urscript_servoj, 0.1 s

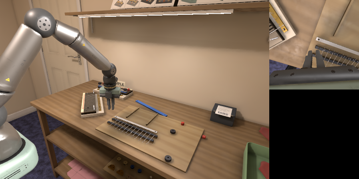R joints 22 31 8 104 -6 45 -37, 532 -137 893, 0 0 -100, 44 -90 0, 11. Torso joints 487. Base. Camera -67 -711 1343, 76 52 -38, 57 -82 0
servoj([0.3840, 0.5479, 0.1449, 1.8102, -0.1027, 0.7936, -0.6450])
rq_move(231)
set_torso([0.487])
set_base([0.000, 0.000, 0.0000])

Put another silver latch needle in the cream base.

servoj([0.3692, 0.5969, 0.0596, 1.7743, -0.0439, 0.7740, -0.4228])
